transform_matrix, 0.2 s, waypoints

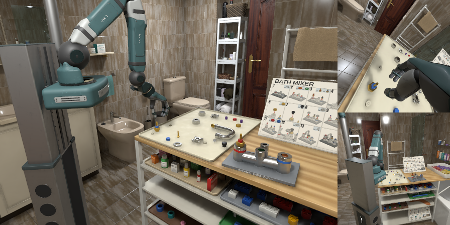R 380 183 982, 0 0 -100, 89 45 0, 29, tips 15 25 124, 24 69 125, 6 69 125. Base. Camera 358 -923 1359, 6 95 -31, 100 -8 -4
matrix: -0.455 0.891 -0.003 0.380 0.891 0.455 0.003 0.183 0.004 -0.001 -1.000 0.982; gripper: 0.029; thumb: 0.015 0.025 0.124; index: 0.024 0.069 0.125; middle: 0.006 0.069 0.125
base: 0.000 0.000 0.000

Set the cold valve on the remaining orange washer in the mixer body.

matrix: -0.508 0.861 -0.003 0.367 0.861 0.508 0.003 0.199 0.004 -0.001 -1.000 0.965
